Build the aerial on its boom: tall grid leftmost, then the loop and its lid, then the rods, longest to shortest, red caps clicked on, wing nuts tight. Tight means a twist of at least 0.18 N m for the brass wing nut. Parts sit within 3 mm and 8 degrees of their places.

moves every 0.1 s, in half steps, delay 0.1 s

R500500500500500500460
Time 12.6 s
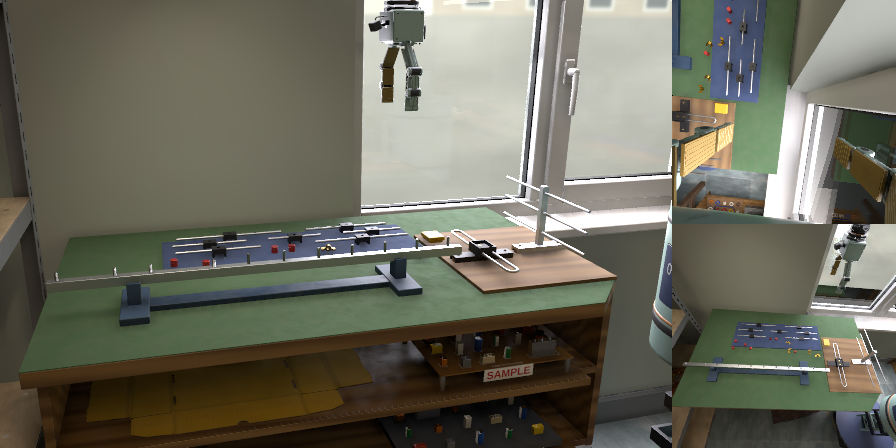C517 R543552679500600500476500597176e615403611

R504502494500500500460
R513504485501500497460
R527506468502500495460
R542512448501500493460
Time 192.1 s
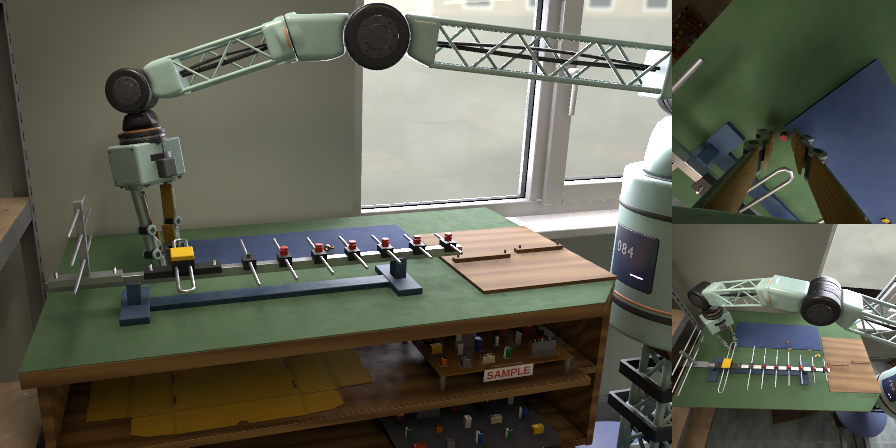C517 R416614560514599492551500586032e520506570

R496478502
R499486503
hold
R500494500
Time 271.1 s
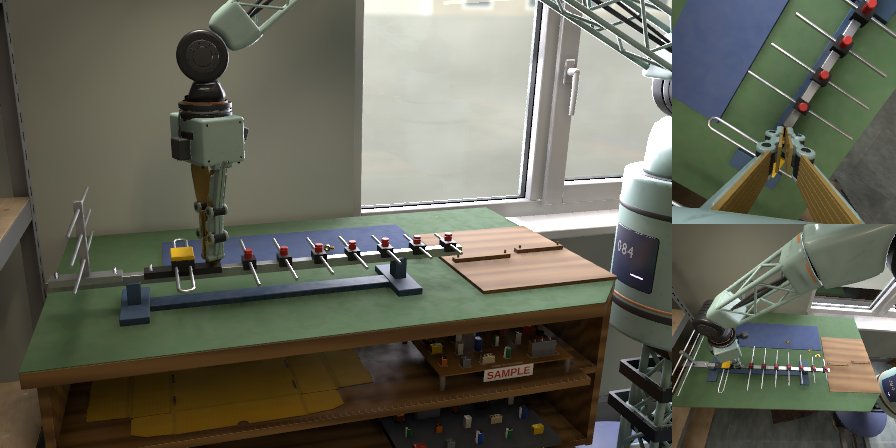C517 R446598530500600500564500423004e543447548

R503500501500504500512
hold
hold
hold
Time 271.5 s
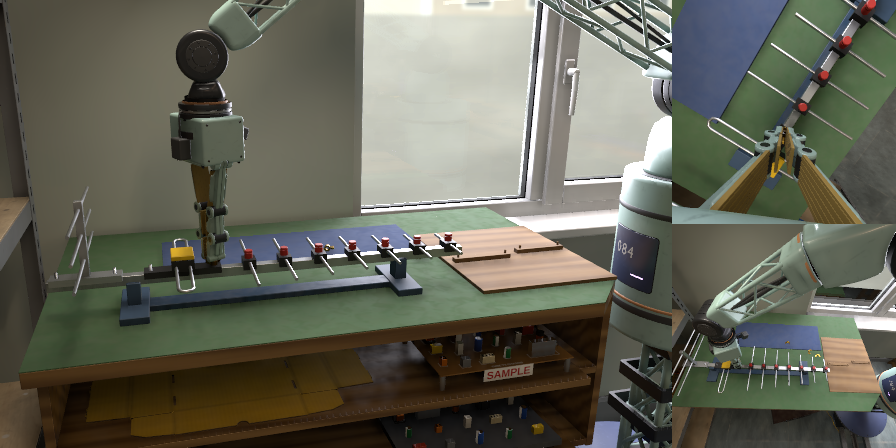C517 R446598531500600500564500423013e543448548

hold
R500492500500502500500
R501480502
R507460510500498500500
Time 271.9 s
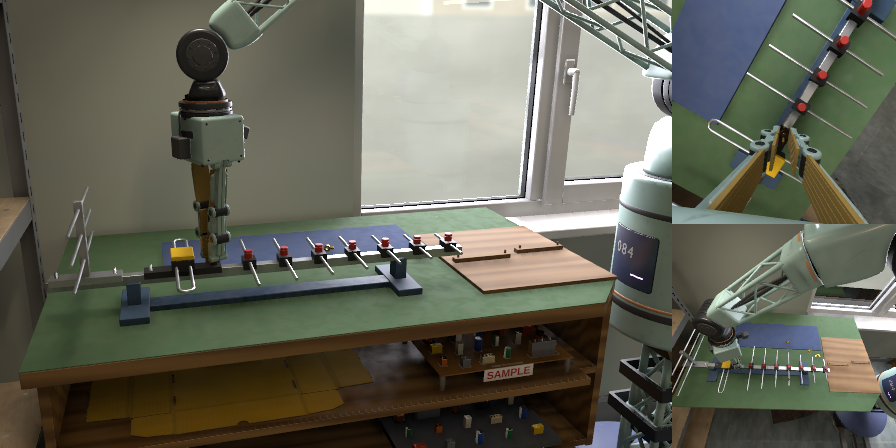C517 R446597531500600500563500422018e543447548

R516448521500494500500
R535458543500482500500
R554484565500470500500
R567506584499464498500
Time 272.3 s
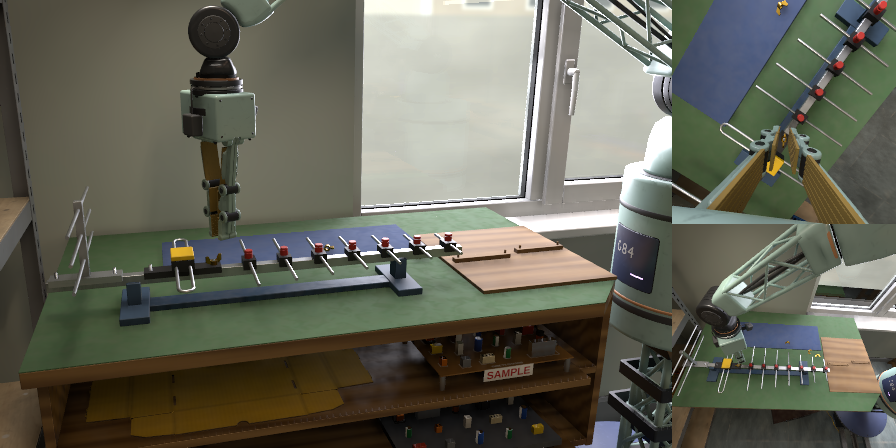C517 R452588537499600500570501428018e548439552

R573512592501462497500
R576516593501462497500
R578518592501462497500
R577518595501462497500
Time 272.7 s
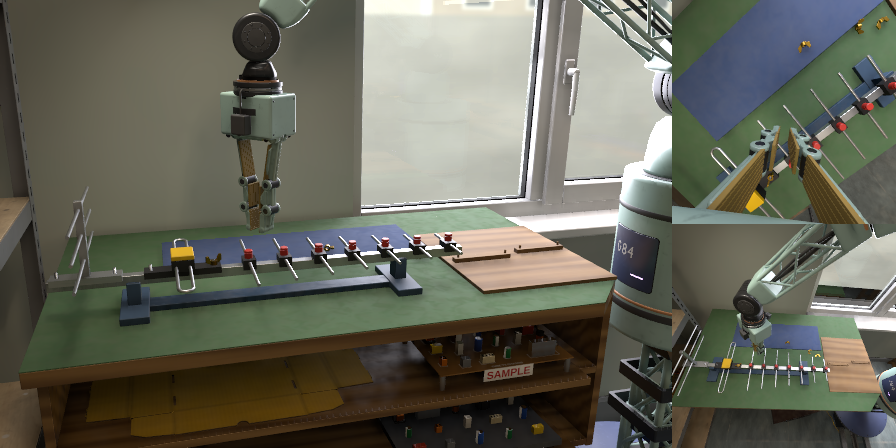C517 R467591556498600499587501450018e554428562

R576520593503460497500
R573524592503462497500
R572530590503464497500
R566534582503466497500
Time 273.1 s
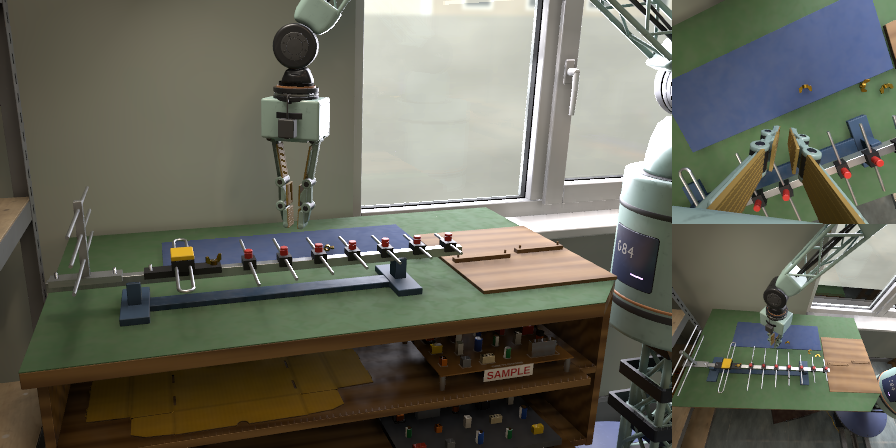C517 R483596575498600499597501477018e559421574

R557532571503470497500
R546530556503478497500
R536524545503484497500
R524518529503488497500
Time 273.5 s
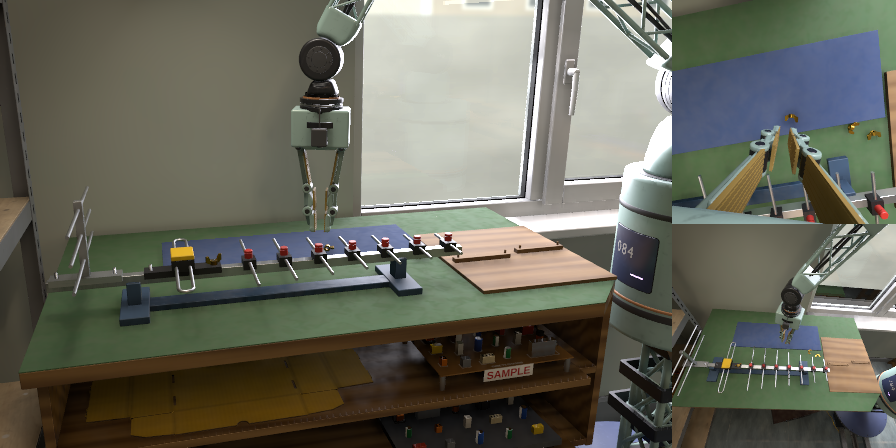C517 R495603589499600499600501496018e561420584

R513512518502492499500
R507508510502496499500
R503504503
hold
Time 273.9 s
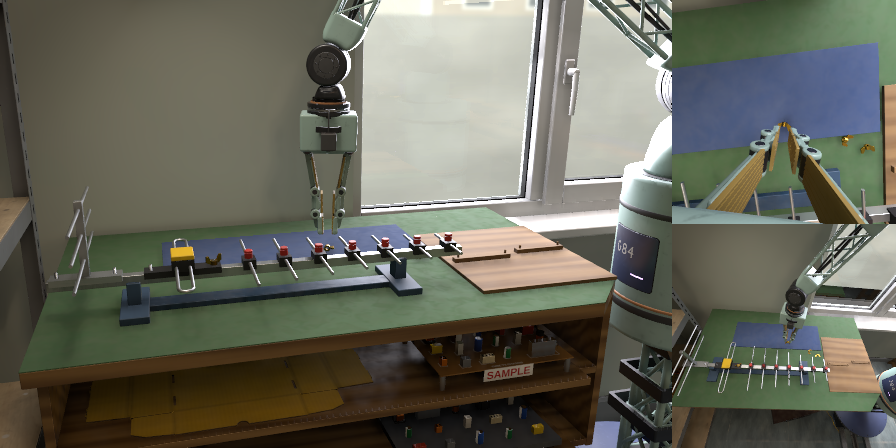C517 R498605593499600499600501502018e560420587

hold
hold
hold
R500500500500500500527
hold
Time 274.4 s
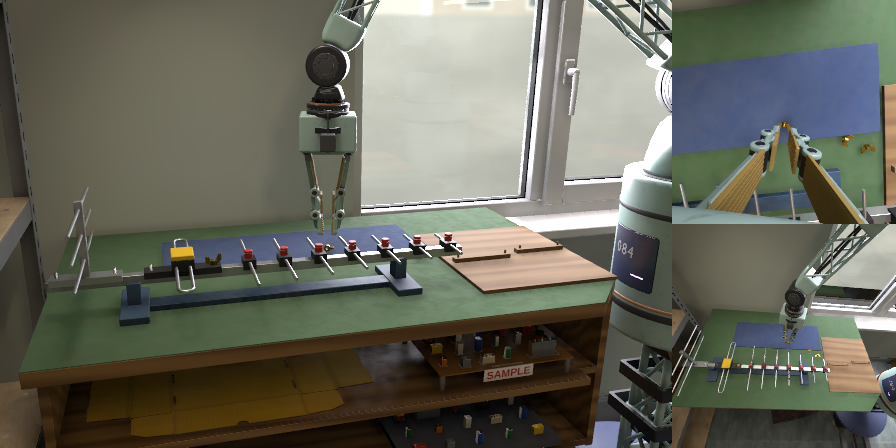C517 R497605593500600500600500502018e560421587

hold
hold
hold
R500506500
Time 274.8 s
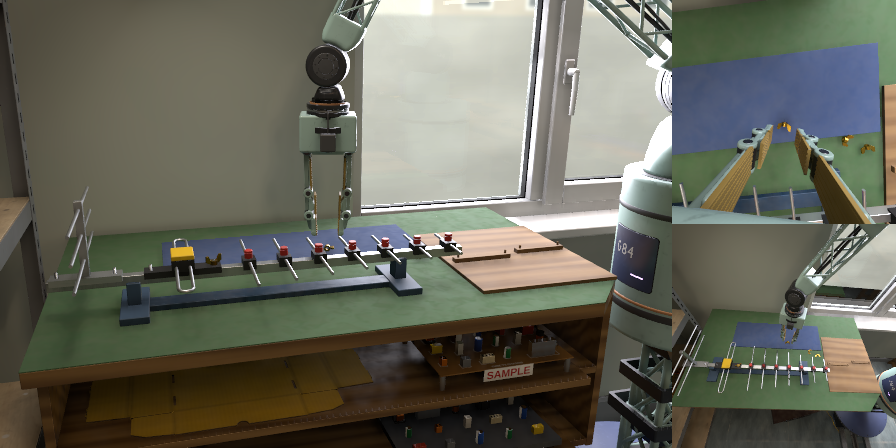C517 R497605593500600500600500502045e560421587

R500514500
R500528500
R499536498
R499540498
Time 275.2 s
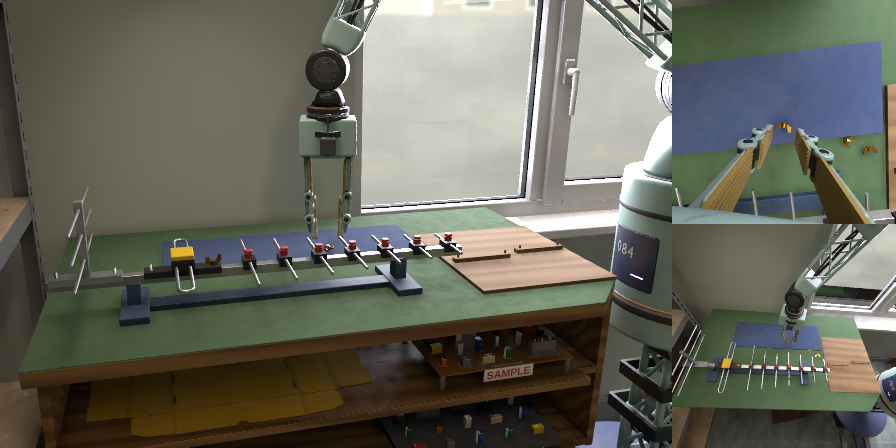C517 R498608593500600500600500502045e558423587

R500534500
R500524500
R500514500
R500508500
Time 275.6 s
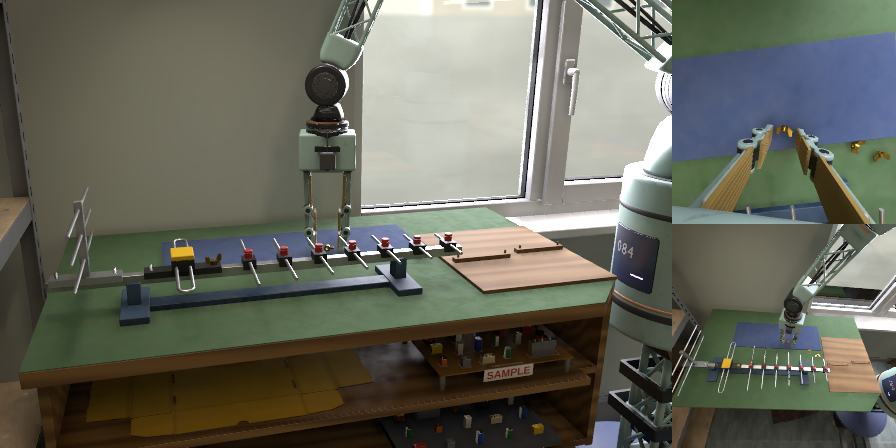C517 R497615593500600500600500502045e554427587

hold
hold
R500500500500502500460
R500500500500502500460
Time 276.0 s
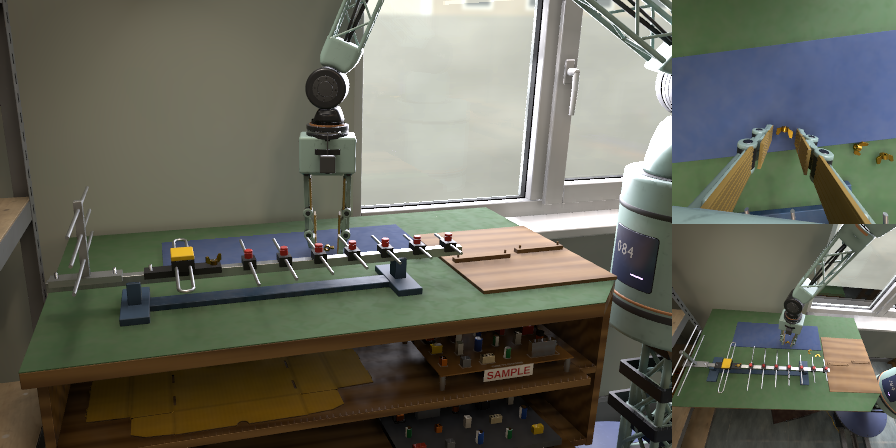C517 R497616593500600500600500502045e554428587

R500500500500500500460
hold
hold
hold
hold
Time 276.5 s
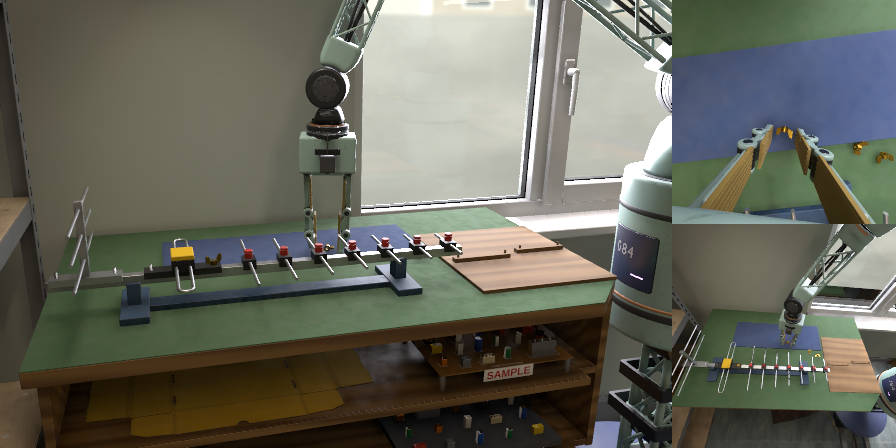C517 R497616593500600500600500501045e554428587

R500500500500500500460
R500500500500500500490
R500502500500500500490
R500506500499500498494
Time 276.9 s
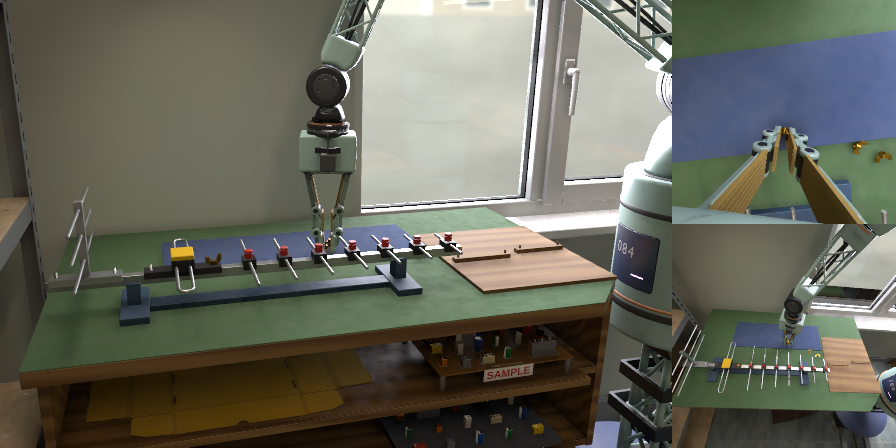C517 R497616593500600500600500501017e554428587

R500500500500500500479
R500500500
hold
R500498500
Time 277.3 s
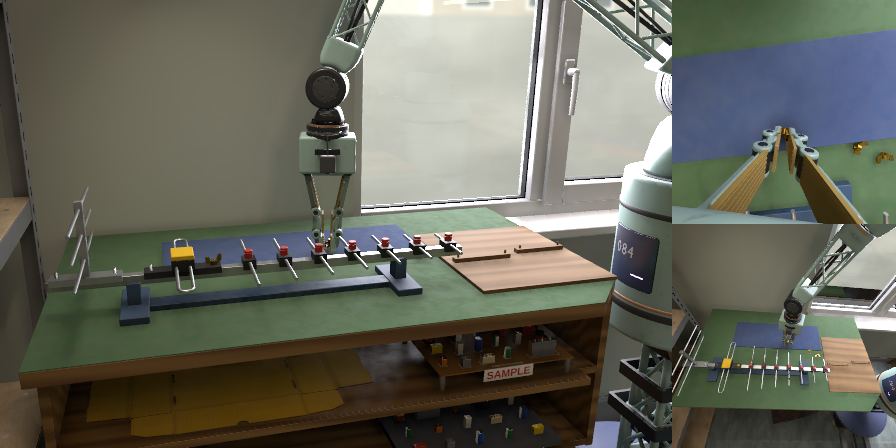C517 R497616593500600500600500501012e554428587

R500490500
R497476499
R492470497496502502500
R485472496490506502500
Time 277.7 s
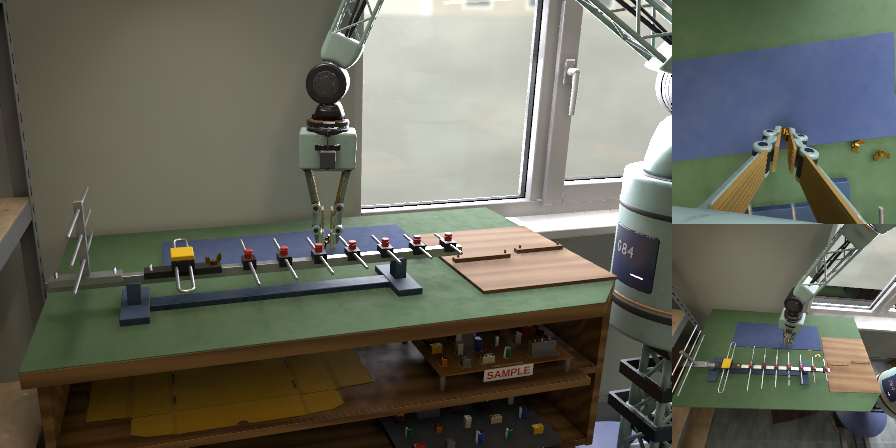C517 R497613593499600500600501501012e555426587

R478482495481508507500
R472490493476512511500
R470498492473514513500
R467500491471514513500
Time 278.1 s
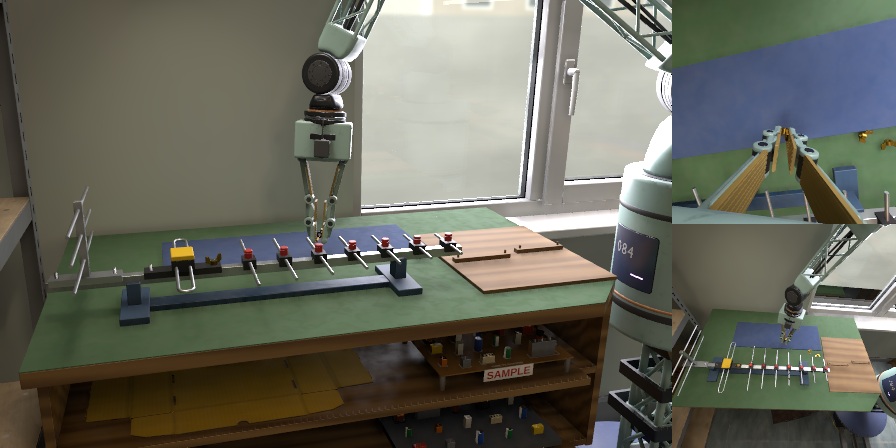C517 R492610591494599488600505493012e557424591

R464500493467514515500
R461500492465514514500
R459500492465514514500
R456502490462516513500
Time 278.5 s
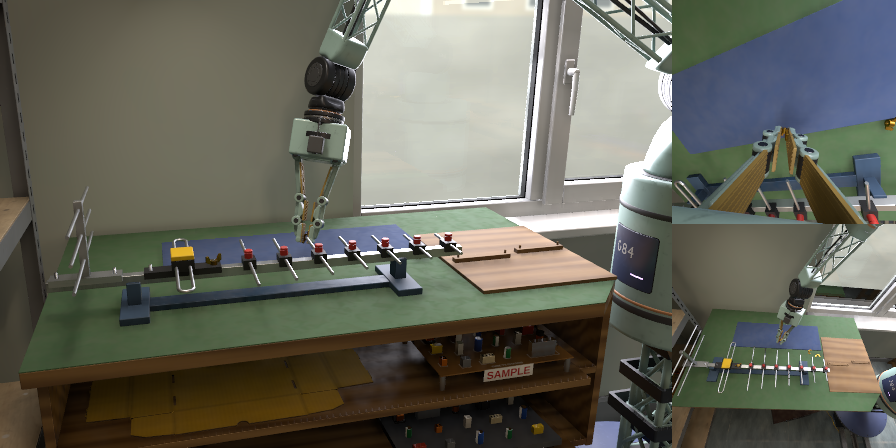C517 R485610589484594469598511482012e556428601

R446502488452520515500
R436502485444522517500
R430502486438522518500
R434500486439522515500
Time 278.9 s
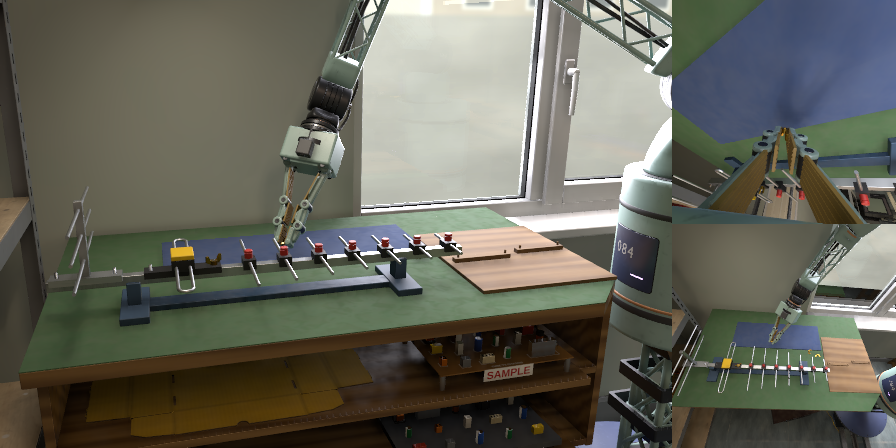C517 R473610586471578444593510465012e552438614

R443504491445518514500
R456508491453514513500
R471516494467510509500
R480524496478508506500
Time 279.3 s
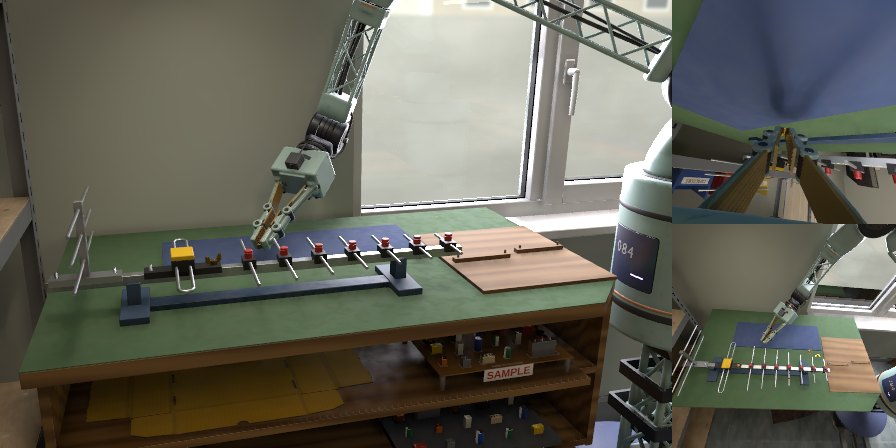C517 R463611583460553425588502453012e545458627

R491526500
R496522502
R500512500
hold
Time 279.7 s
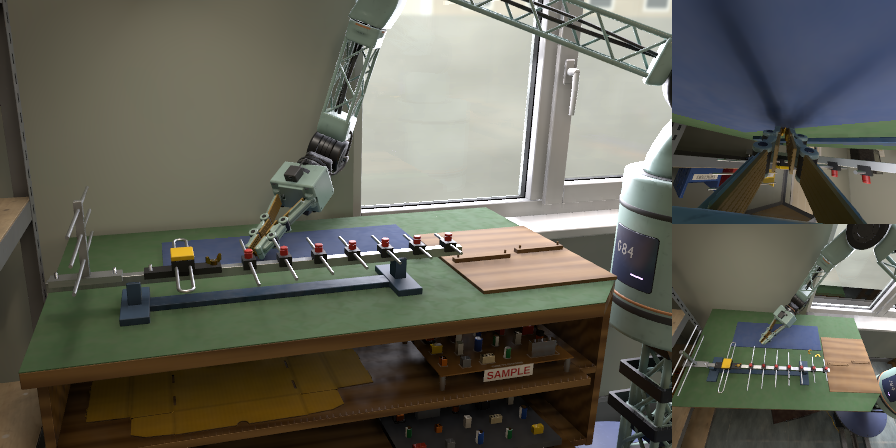C517 R461616583457547423587500451012e541468630

hold
hold
R500500500500500500521
hold
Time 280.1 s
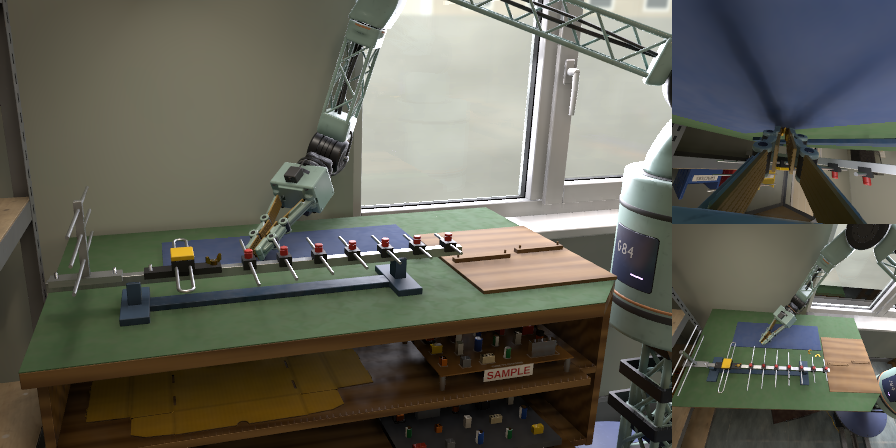C517 R461616583457547423587500451012e541468630

hold
hold
hold
hold
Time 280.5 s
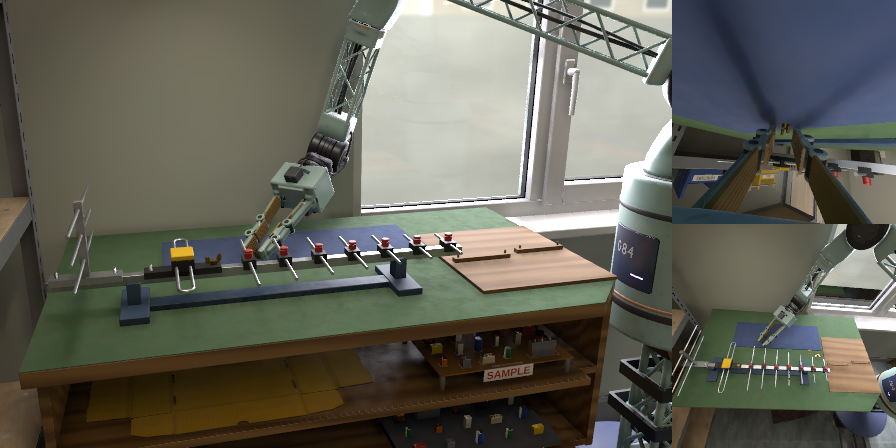C517 R461616583457547423587500451033e541468630

R500496500
R500486500
R500474500
R499460498
R499454498503498501500
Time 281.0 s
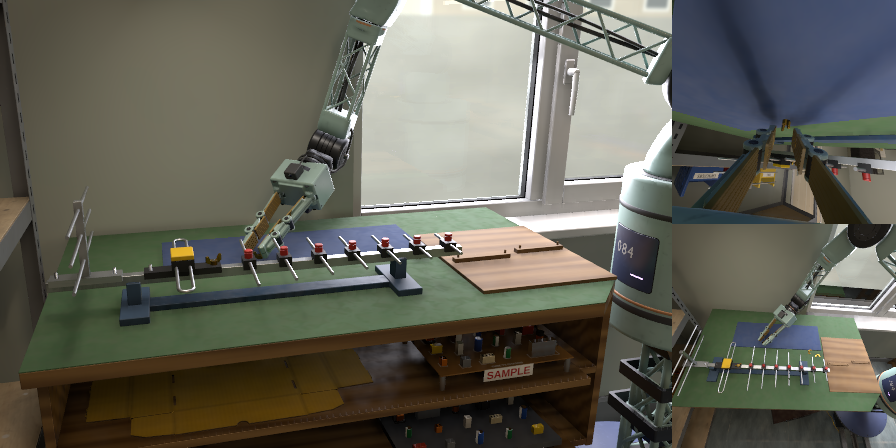C517 R461613583457547423587500451033e542465630

R499462498511492506500
R500478500523484511500
R497488499536474516500
R499492498545468521500
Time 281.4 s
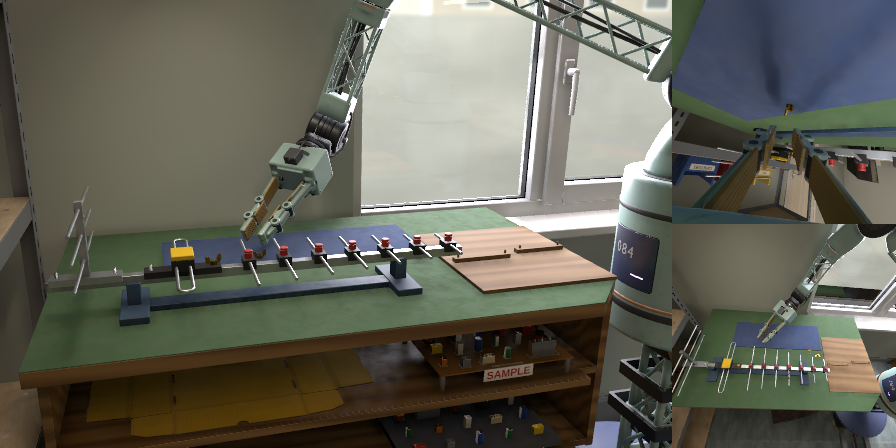C517 R460606583458552425589508456033e545457627

R497496497550466523500
R497500497552464522500
R497500497550460519500
R497500497550456517500
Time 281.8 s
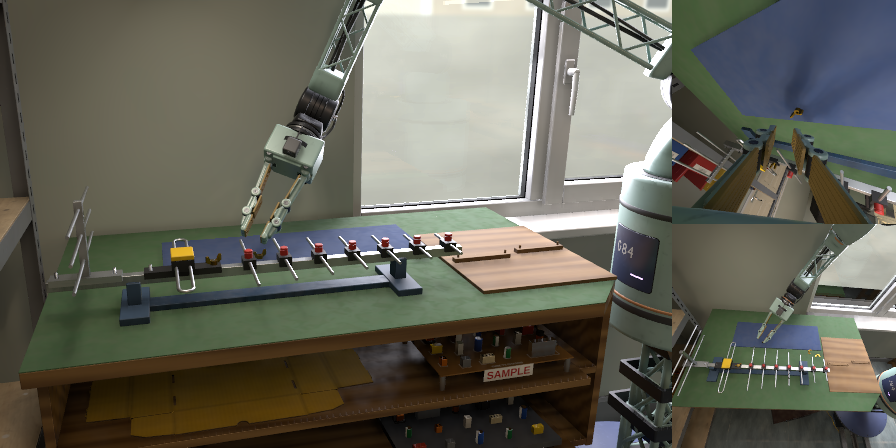C517 R460605582466569436593534486033e548446618

R497500499551456514500
R498498496550454512500
R497498497546452510500
R497500497545448506500
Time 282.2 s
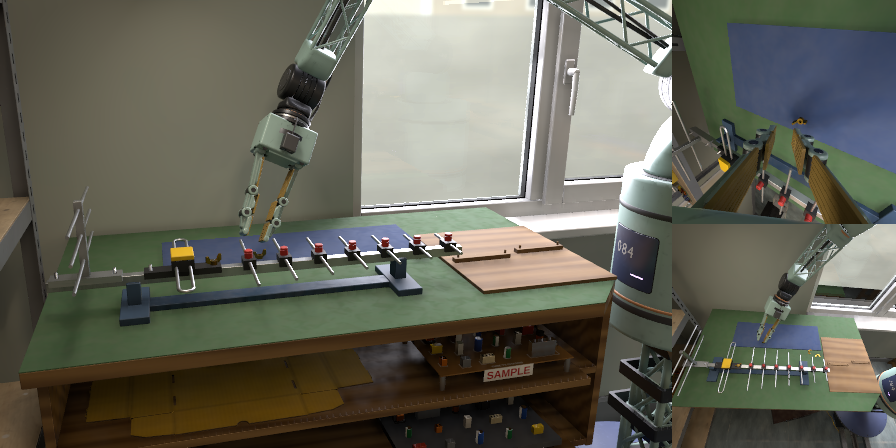C517 R460605582475584452586542529033e549439606

R497500497544448504500
R497498495543446502500
R498500496541446499500
R497502499537446494500
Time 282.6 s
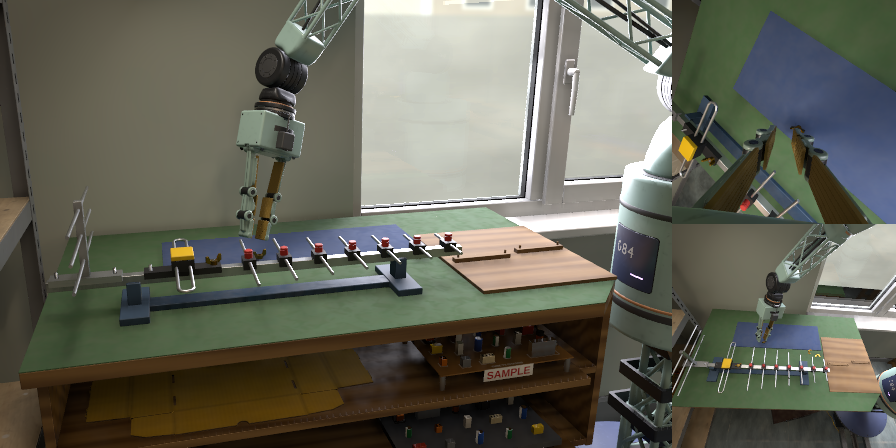C517 R459604582484594469568533565033e549436594

R497502499532450492500
R500502500529456491500
R501500497523464494500
R499500498518472496500
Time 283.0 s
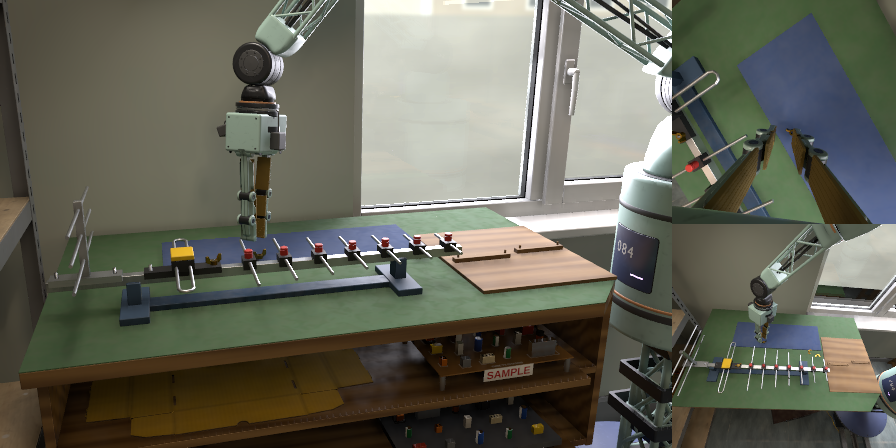C517 R459604581496599488538513592033e546438584

R500502500514482496500
R500502500508490498500
R502504499
R503504501502500499500
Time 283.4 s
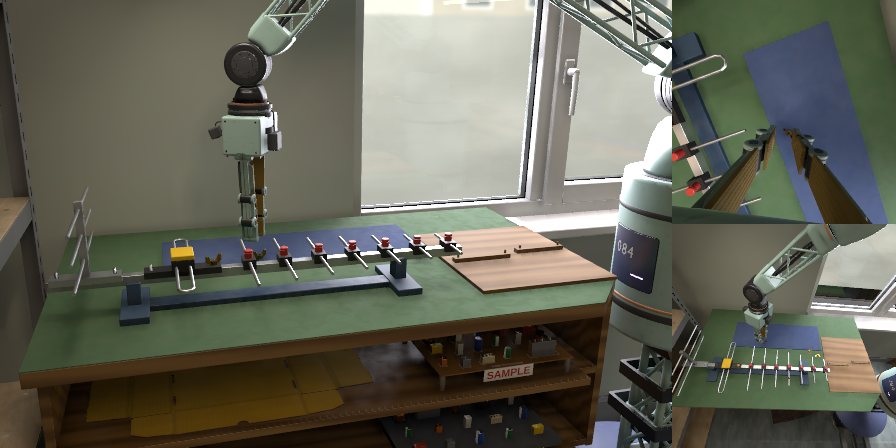C517 R458604581500600499520501598033e545439579

R500504500
hold
R500500500
hold
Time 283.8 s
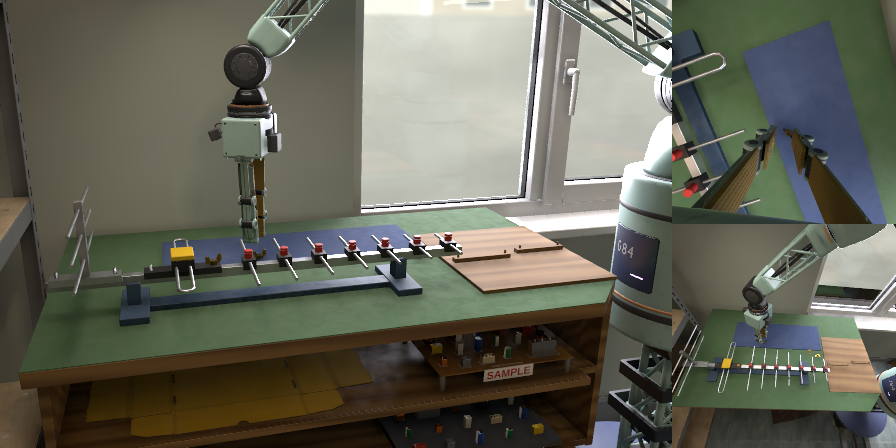C517 R458605581500600500520500598033e545440578

hold
R500500500500498500487
R500500500500492500500
R501500502500484500500
R503500503500468500500
R503500503500452500500
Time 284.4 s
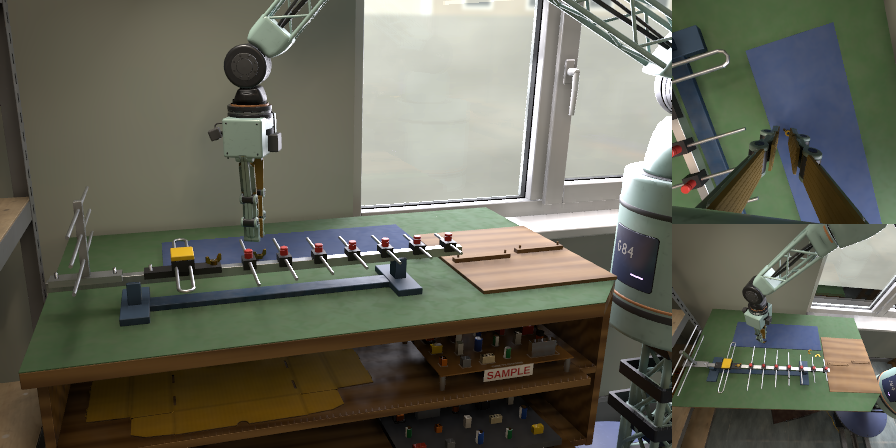C517 R458605581500600500516500599020e545440578

R503498503500440500500
R504498505500434500500
R504498505500434500500
R503500503500440500500
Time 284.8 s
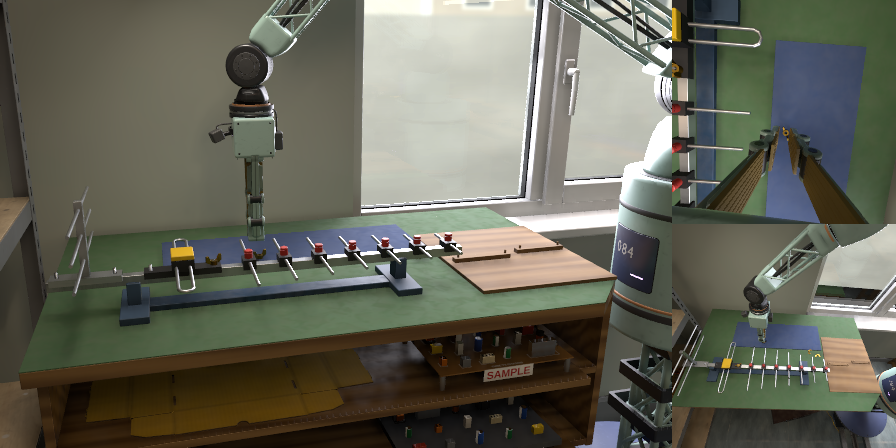C517 R459605582500600500474500596020e545439579

R503500503500452500500
R503498503500464500500
R503498501500474500500
R502500499500484500500
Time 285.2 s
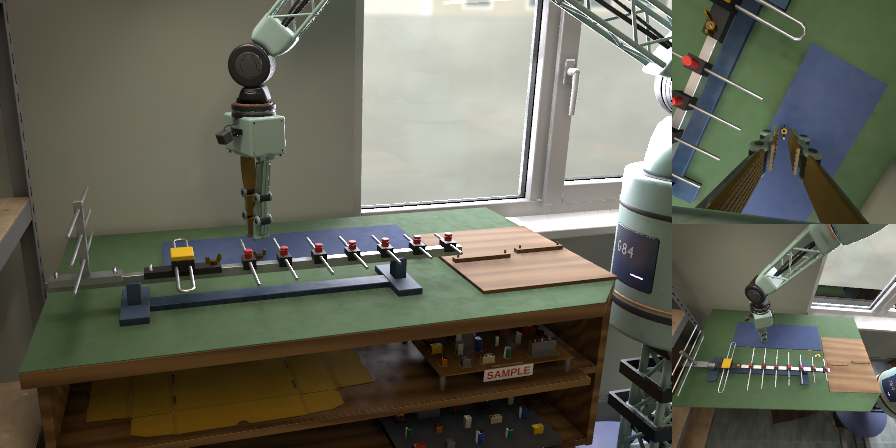C517 R460604583500600500440500580020e546439579

R500502500
R500504500
hold
hold
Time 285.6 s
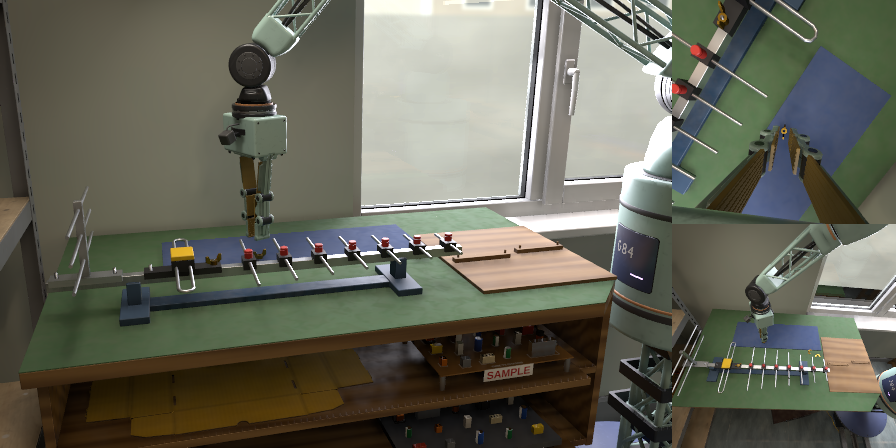C517 R460605583500600500435500576020e546439579

hold
R500510500
R500522500
R500536500
